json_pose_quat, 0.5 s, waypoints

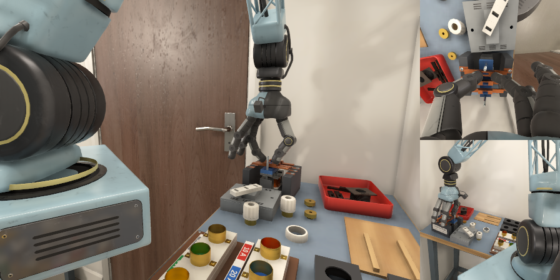R 566 55 113, -1 -1 -100, -41 91 0, 16, tips 0 -28 175, 30 94 176, 0 12 177, -30 96 176. Camera 88 -397 264, 53 83 -17, 84 -54 0
{"arm": {"position": [0.566, 0.055, 0.113], "rotation": [0.004, 0.212, -0.977, 0.002], "gripper": 0.016, "thumb": [0.000, -0.028, 0.175], "index": [0.030, 0.094, 0.176], "middle": [0.000, 0.012, 0.177], "ring": [-0.030, 0.096, 0.176]}}

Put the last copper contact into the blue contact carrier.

{"arm": {"position": [0.566, 0.055, 0.109], "rotation": [0.003, 0.212, -0.977, 0.002], "gripper": 0.002, "thumb": [0.000, -0.015, 0.171], "index": [0.030, 0.095, 0.176], "middle": [0.000, -0.006, 0.168]}}
